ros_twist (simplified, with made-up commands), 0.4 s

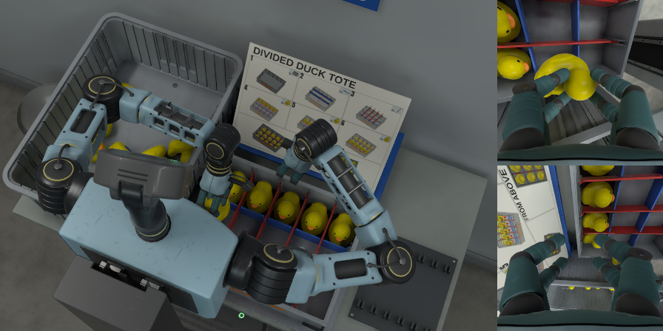R 401 -159 252, 9 24 -97, -100 4 -9, 36, tips 19 -26 131, 19 26 131, -19 26 131, -19 -26 131. L 253 -9 172, -36 0 -93, -93 0 36, 24, tips 19 20 130, 19 -20 130, -19 -20 131, -19 21 130. Base. Camera -240 -343 1699, 37 18 -91, 40 -92 -1

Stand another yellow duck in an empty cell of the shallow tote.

right_twist: {linear: {x: 0.000, y: 0.000, z: 0.000}, angular: {x: 0.00, y: 0.00, z: 0.00}}
right_gripper: {position: 0.037}
right_thumb: {thumb_x: 0.000, thumb_y: 0.000, thumb_z: 0.000}
right_index: {index_x: 0.000, index_y: 0.000, index_z: 0.000}
right_middle: {middle_x: 0.000, middle_y: 0.000, middle_z: 0.000}
right_ring: {ring_x: 0.000, ring_y: 0.000, ring_z: 0.000}
left_twist: {linear: {x: -0.001, y: -0.002, z: -0.121}, angular: {x: 0.00, y: 0.00, z: 0.00}}
left_gripper: {position: 0.009}
left_thumb: {thumb_x: 0.000, thumb_y: 0.000, thumb_z: 0.000}
left_index: {index_x: 0.000, index_y: 0.000, index_z: 0.000}
left_middle: {middle_x: 0.000, middle_y: 0.000, middle_z: 0.000}
left_ring: {ring_x: 0.000, ring_y: 0.000, ring_z: 0.000}
cmd_vel: {linear: {x: 0.000, y: 0.000}, angular: {z: 0.000}}
